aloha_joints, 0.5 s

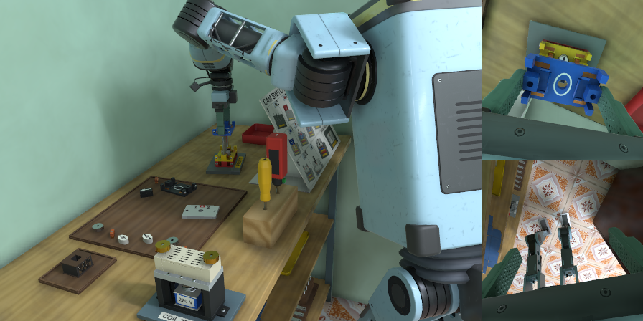R joints 102 37 -57 131 -76 115 -85, 330 -157 301, 0 0 -100, 0 -100 0, 110. L joints -45 139 37 79 118 -61 93, 561 380 140, 0 0 -100, 95 -32 0, 89. Torso joints 457. Base. Camera -723 545 572, 91 -15 -39, -18 -98 -4
[-0.778, 2.426, 0.651, 1.379, 2.064, -1.071, 1.627, 0.81, 1.785, 0.649, -0.994, 2.292, -1.324, 2.011, -1.478, 1.00, 0.457, 0.000, 0.000, 0.000]

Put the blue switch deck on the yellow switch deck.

[-0.799, 2.431, 0.644, 1.379, 2.052, -1.043, 1.645, 0.77, 1.785, 0.648, -0.995, 2.290, -1.325, 2.011, -1.478, 1.00, 0.457, 0.000, 0.000, 0.000]
